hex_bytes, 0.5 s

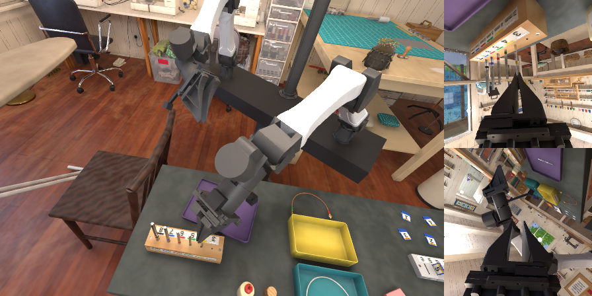R -26 349 445, 45 25 -86, 70 49 52, 18. L -2 449 165, -59 59 -55, 68 0 -74, 3. Camera 547, 7 72 69, 100 -9 0

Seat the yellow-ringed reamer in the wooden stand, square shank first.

800800800800800800C3581E7FA8338047E97EEFFF
